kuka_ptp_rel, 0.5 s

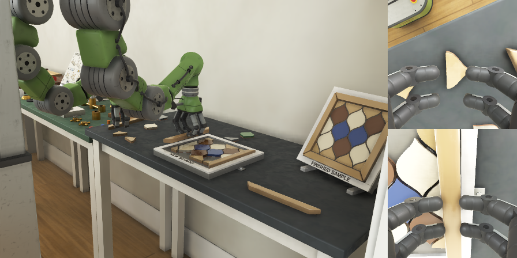R joints -21 13 33 64 124 142 56, 534 -23 52, 0 0 -100, 1 100 0, 17, tips 18 -17 129, 18 15 130, -18 16 130, -18 -17 130. L joints 12 -17 45 86 116 152 -9, 432 270 35, 0 0 -100, 41 91 0, 27, tips 19 21 131, 18 -22 131, -18 -22 131, -18 21 131. Torso joints 751. Base. Camera -346 -955 463, 67 69 -29, 72 -69 3

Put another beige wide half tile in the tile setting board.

R: PTP_REL {A1 -0.35, A2 0.40, A3 -1.18, A4 0.14, A5 0.98, A6 -1.30, A7 1.33}
R: GRIP(1.8)
L: PTP_REL {A1 0.24, A2 0.66, A3 -2.27, A4 0.90, A5 1.35, A6 -1.56, A7 2.24}
L: GRIP(27.0)
